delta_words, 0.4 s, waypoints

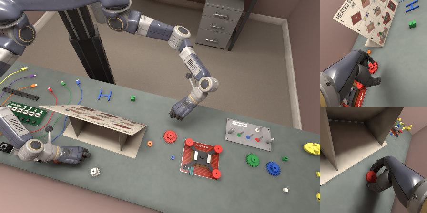R -372 905 192, 0 100 0, 100 0 9, 38, tips 15 18 125, 24 70 126, 6 70 126, -10 40 66, -22 39 60. L 121 807 387, 0 100 0, 88 0 48, 35, tips 14 -13 124, 15 -81 125, 6 -44 74, -10 -40 66, -21 -39 59. Base. Camera 921, 3 88 47, 100 -3 0

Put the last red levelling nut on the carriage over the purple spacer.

R up 25 close 17t502520496i499491498m500492497r500500496l502500496 L right 0 tipaway 0 close 1t500500500i500500500m500500500r500500500l501500500 B500500500
